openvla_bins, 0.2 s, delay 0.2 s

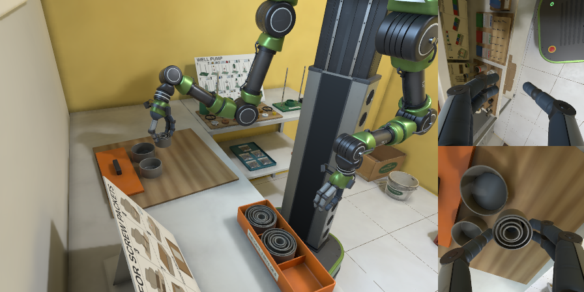R -226 -40 1123, -3 86 51, 50 -43 75, 57, tips 0 -36 145, 12 37 147, -12 39 146. L 370 213 993, -43 87 25, 75 19 63, 40, tips 0 29 145, 12 -28 147, -12 -28 147. Base. Camera 1450, 4 -86 -51

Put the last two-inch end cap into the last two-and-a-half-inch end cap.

120 143 104 127 127 127 85 128 128 128 128 128 128 128 128 128 128 128 128 128 128 128 80 128 128 128 128 128 128 128 128 128 128 128 128
